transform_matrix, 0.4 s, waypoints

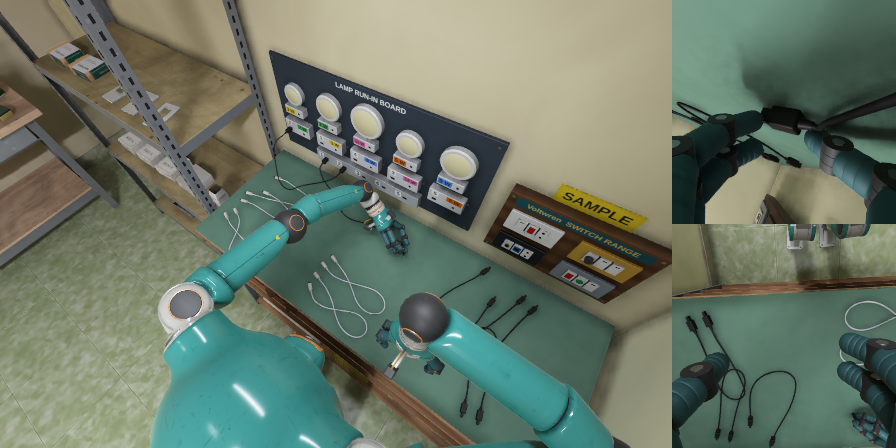R 284 -179 283, 0 0 -100, 0 100 0, 80, tips 0 -49 146, 12 47 146, -12 47 146. L 641 18 23, -8 -78 -62, 92 18 -34, 30, tips 0 24 145, 12 -23 147, -12 -23 147. Base. Camera 96 -203 1024, 40 38 -83, 61 -79 -7
right matrix: -1.000 -0.001 0.004 0.284 -0.001 1.000 0.000 -0.179 -0.004 0.000 -1.000 0.283; gripper: 0.080; thumb: 0.000 -0.049 0.146; index: 0.012 0.047 0.146; middle: -0.012 0.047 0.146
left matrix: -0.381 0.921 -0.079 0.641 0.598 0.180 -0.781 0.018 -0.705 -0.344 -0.620 0.023; gripper: 0.030; thumb: 0.000 0.024 0.145; index: 0.012 -0.023 0.147; middle: -0.012 -0.023 0.147
base: 0.000 0.000 0.000

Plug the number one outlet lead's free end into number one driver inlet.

right matrix: -1.000 -0.001 0.004 0.284 -0.001 1.000 0.000 -0.178 -0.004 0.000 -1.000 0.283; index: 0.012 0.048 0.146; middle: -0.012 0.048 0.146
left matrix: -0.382 0.921 -0.072 0.641 0.601 0.188 -0.777 0.019 -0.702 -0.340 -0.625 0.021; gripper: 0.028; thumb: 0.000 0.022 0.145; index: 0.012 -0.022 0.147; middle: -0.012 -0.021 0.146
